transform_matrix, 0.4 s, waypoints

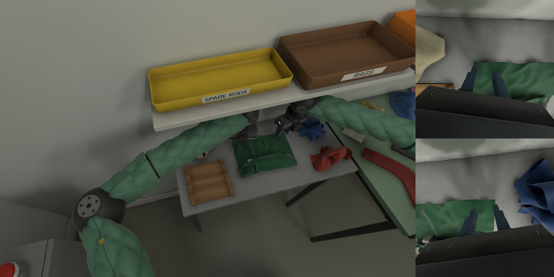R 808 -186 35, 5 3 -100, 17 -99 -2, 37. L 804 10 33, 4 -2 -100, -17 -99 1, 34. Base. Camera 417 211 748, 52 -9 -85, -21 -98 -3
right matrix: 0.984 0.170 0.048 0.808 0.169 -0.985 0.032 -0.186 0.053 -0.023 -0.998 0.035; gripper: 0.037
left matrix: 0.985 -0.168 0.044 0.804 -0.167 -0.986 -0.021 0.010 0.047 0.014 -0.999 0.033; gripper: 0.034
base: 0.000 0.000 0.000

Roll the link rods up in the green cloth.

right matrix: 0.998 0.033 0.044 0.812 0.033 -0.999 0.005 -0.188 0.044 -0.004 -0.999 0.034
left matrix: 0.999 -0.022 0.043 0.808 -0.023 -1.000 0.004 0.012 0.042 -0.005 -0.999 0.032
